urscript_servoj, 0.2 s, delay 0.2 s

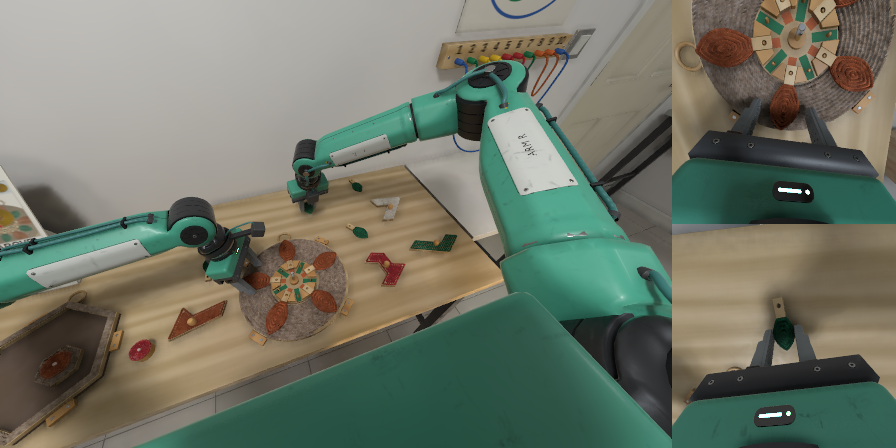R joints 104 26 -121 94 -92 57 63, 657 -112 831, 23 4 -97, 11 -99 -1, 31. L joints 81 40 -92 121 87 -74 152, 451 80 839, -8 -24 -97, -95 31 0, 66. Torso joints 554. Base. Camera 130 -25 1343, 62 -22 -75, -33 -94 0
servoj([1.8082, 0.4505, -2.1117, 1.6420, -1.5997, 0.9943, 1.0926]) # right
rq_move(184) # right
servoj([1.4197, 0.6939, -1.6024, 2.1041, 1.5191, -1.2975, 2.6565]) # left
rq_move(101) # left
set_torso([0.554])
set_base([0.000, 0.000, 0.0000])

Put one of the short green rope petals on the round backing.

servoj([1.8991, 0.5339, -2.0739, 1.8276, -1.5711, 1.0273, 0.9447]) # right
rq_move(189) # right
servoj([1.4796, 0.7194, -1.5469, 2.0326, 1.6769, -1.4092, 2.2698]) # left
set_base([0.000, 0.000, 0.0003])
